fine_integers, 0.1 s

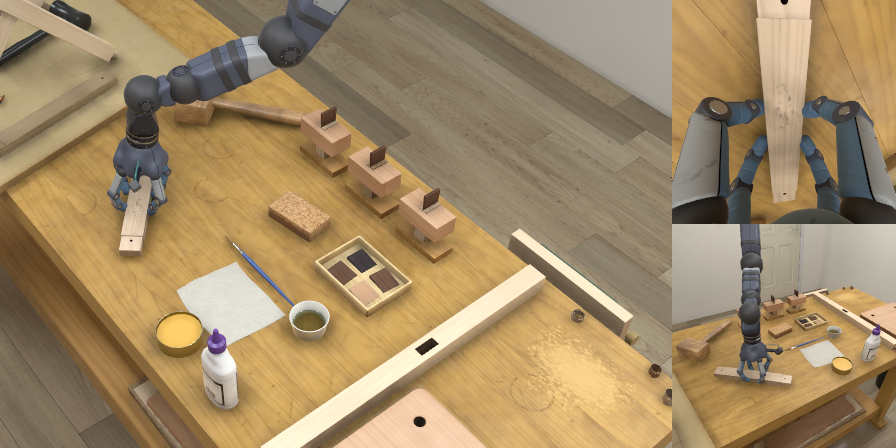R 439 -202 21, 14 -6 -99, 11 -99 8, 56, tips 0 -37 146, 35 3 146, 3 35 146, -35 -3 146. Base. Camera 1019 1047 1322, -46 -53 -71, -77 63 3
43949,-20162,2063,30568,1777,2034,5576,0,-3705,14581,3477,264,14580,274,3471,14564,-3458,-256,14551,0,0,0

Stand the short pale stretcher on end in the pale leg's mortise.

44075,-19945,2564,30537,1841,2100,4074,0,-2705,14258,1976,-533,14079,-426,1973,14061,-2058,445,14151,-18,1,0
